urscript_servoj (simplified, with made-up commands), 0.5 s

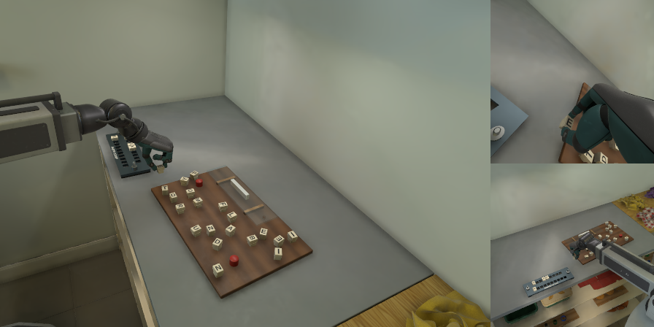R joints 2 87 21 -9 -51 15, 659 -27 63, -1 -1 -100, 97 -23 0, 2, tips 15 30 122, 16 63 122, 7 32 77, -8 29 70, -16 30 60. Torso joints 631. Base. Camera 217 -823 654, 60 59 -54, 72 -69 6
servoj([0.0306, 1.5157, 0.021, -0.1583, -0.8920, 0.2547])
rq_move(249)
set_thumb([0.015, 0.030, 0.122])
set_index([0.016, 0.063, 0.122])
set_middle([0.007, 0.032, 0.077])
set_ring([-0.008, 0.029, 0.070])
set_little([-0.016, 0.030, 0.060])
set_torso([0.631])
set_base([0.000, 0.000, 0.0000])

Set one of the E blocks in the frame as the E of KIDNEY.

servoj([-0.2781, 1.5202, 0.024, -0.3834, -0.9830, 0.6548])
rq_move(255)
set_thumb([0.016, 0.045, 0.116])
set_index([0.018, 0.051, 0.119])
set_middle([0.007, 0.031, 0.072])
set_ring([-0.008, 0.028, 0.065])
set_little([-0.017, 0.031, 0.058])
set_base([0.000, 0.000, -0.0002])
